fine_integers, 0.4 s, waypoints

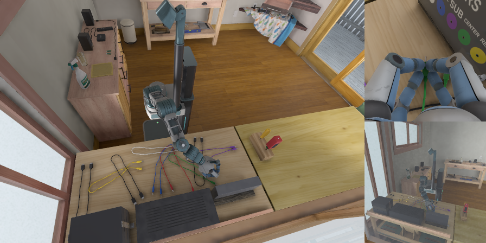R -205 708 57, -61 33 -72, 78 38 -49, 15, tips 0 -15 155, 14 0 155, 0 19 157, -18 0 157. Base. Camera 140 970 1083, -18 -54 -82, -97 22 7
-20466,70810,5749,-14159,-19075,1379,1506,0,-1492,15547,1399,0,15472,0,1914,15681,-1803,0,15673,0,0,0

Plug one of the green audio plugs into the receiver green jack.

-12615,70770,14594,-17372,-15678,-479,0,0,-1522,15568,1387,0,15474,0,1425,15486,-1235,0,15434,0,0,0
